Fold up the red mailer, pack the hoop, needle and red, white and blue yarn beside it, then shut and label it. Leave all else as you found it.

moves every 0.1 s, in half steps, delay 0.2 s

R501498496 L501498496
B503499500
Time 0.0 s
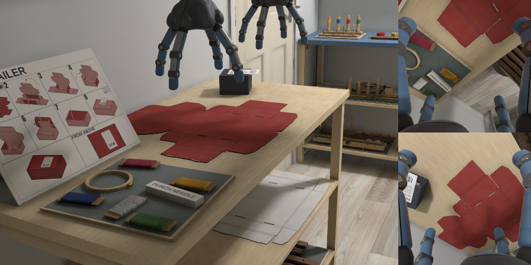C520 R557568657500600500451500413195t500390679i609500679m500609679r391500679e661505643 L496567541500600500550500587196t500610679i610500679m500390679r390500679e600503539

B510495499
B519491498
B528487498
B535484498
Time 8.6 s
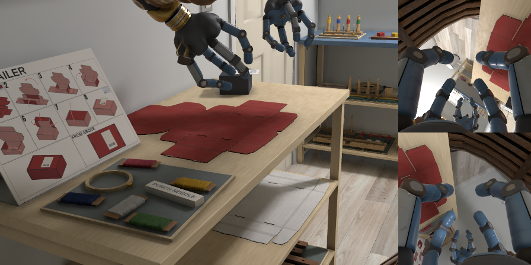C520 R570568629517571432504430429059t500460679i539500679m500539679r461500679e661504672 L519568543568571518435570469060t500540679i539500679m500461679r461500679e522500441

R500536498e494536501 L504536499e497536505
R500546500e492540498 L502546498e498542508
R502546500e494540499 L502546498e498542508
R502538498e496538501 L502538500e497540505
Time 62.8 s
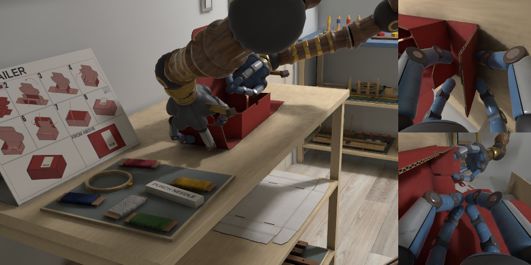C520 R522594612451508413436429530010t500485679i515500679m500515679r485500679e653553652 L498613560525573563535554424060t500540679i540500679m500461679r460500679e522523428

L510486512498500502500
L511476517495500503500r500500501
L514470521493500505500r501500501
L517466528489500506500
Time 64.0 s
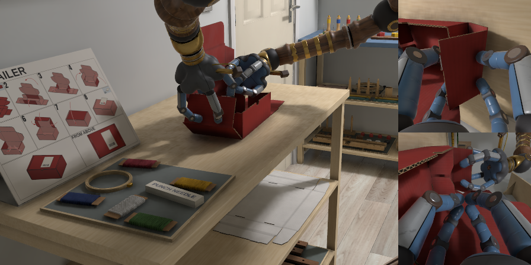C520 R522594612451508413436429529009t500486678i515500679m500515679r485500679e653553653 L504599573521589541533533412061t500540678i540500679m500460679r458504679e499505446

L526486542t500489496i483501493m499519492r518497493
L523476536t500488496i483501494m499518493r520498493
Rr498498501 L519466528t500506503i509501504m499490504r496498503e490490520
Rt500498502 L517462524t500510504i517500507m499482507r489497505
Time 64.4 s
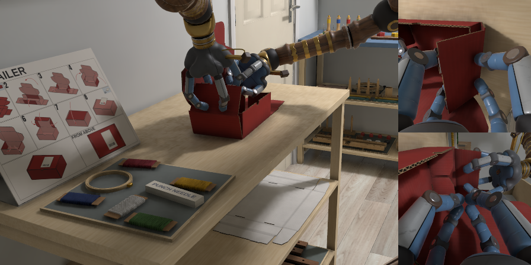C520 R522594612451508413436429529010t500486678i515500679m500515679r485500679e653553653 L509596582517593532532526409045t500534676i532500675m501469676r464501677e494503459

L517470528i517500506r486496505
Rt500498501 L518484532i505500501m500495501r491498502
L521504537500500500500
Rt500499500 L523522537i498500499r499499500
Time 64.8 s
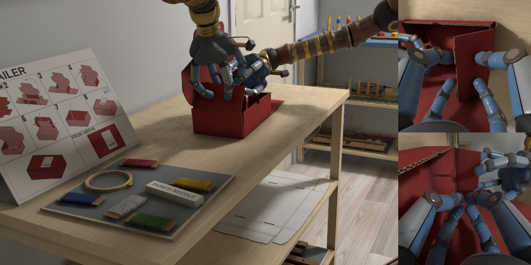C520 R523594613451508413436429529011t500485680i515500679m500515679r485500679e653553653 L513589588517593533532527409060t500539679i541500679m500460679r460500679e491501463

L517536528
L509544514r502500500e508522522
Rt500499500 L503542505r503500500
Rr497499501 L500534498r503501500
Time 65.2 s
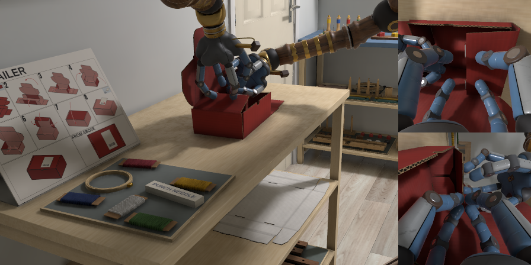C520 R522594613451508413436429529011t500485679i515500679m500515679r485500679e653553653 L516591595517593533532526409061t500540679i541500679m500460679r455499680e492505471

L501522496r502501500
Lr502502499
Lt500502501
hold
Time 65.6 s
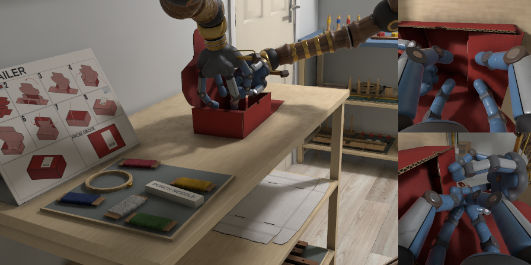C520 R522594613451508413436429529010t500485679i515500679m500515679r485500679e653553653 L517600596517593533532526409059t500538678i540500679m500460679r459499680e493508472

L499494496
L491466484507500497500t500503502
L481436465511498494500t500504502
L469418442514498493500e506464405
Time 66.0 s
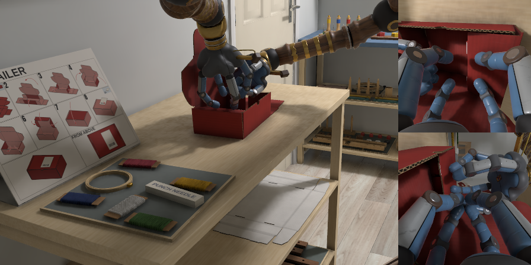C520 R522594613451508413436429529010t500485679i515500679m500515679r485500679e653553653 L517599595517593533532526409059t500538678i540500679m500460679r461500679e493508472

L461422422516498491500e518462383
L451450402519498490500e539476371
L443480390517500489500t500499499
L442502386516500491500
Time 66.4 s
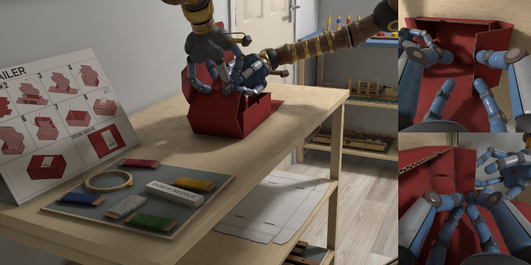C520 R522594613451508413436429529010t500485679i515500679m500515679r485500679e653553653 L509582581522587544535535413062t500541680i540500679m500460679r461500679e495501452

L448524395518500492500t500498499r500499500
L466564429516502491500t500499500e564550450
L483596466512502492500e544564493
L496598491507500495500e532564513
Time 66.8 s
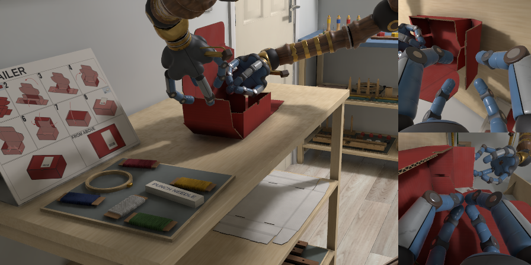C520 R522594612451508413436429529010t500485679i515500679m500515679r485500679e653553653 L498583560527580554538543418061t500540679i540500679m500460679r460500679e510503425

L503576505505498497500e523552519
L512538519504500499500
L516508530504500499500
L517496534504498499500
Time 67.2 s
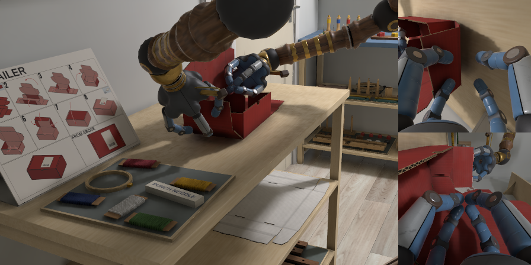C520 R522594612451508413436429530010t500485679i515500679m500515679r485500679e653553653 L497604557531573560539548422061t500540679i540500679m500460679r460500679e519517426

L519496535505500497500
L519500535509500496500
L518502532513500495500
L520502533514500493500
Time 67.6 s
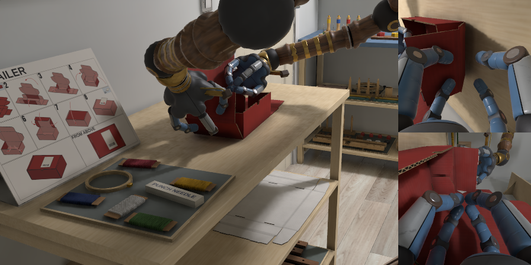C520 R522594612451508413436429529010t500485679i515500679m500515679r485500679e653553653 L500604564533570564540551424060t500540679i540500679m500460679r460500679e520521430

L519500535509500496500e506522520
Rr498498500 L522498541493500503500e466486526
L527494547480500510500
L522494539477500512500
